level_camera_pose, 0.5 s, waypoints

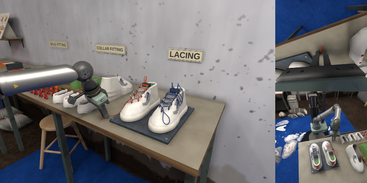R -146 360 647, 26 94 23, -66 0 75, 12. Base. Camera 374, 0 36 93, 100 0 0
R463590412526594523434500575012 B500500500

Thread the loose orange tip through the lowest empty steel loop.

R463590412525594523434500575000
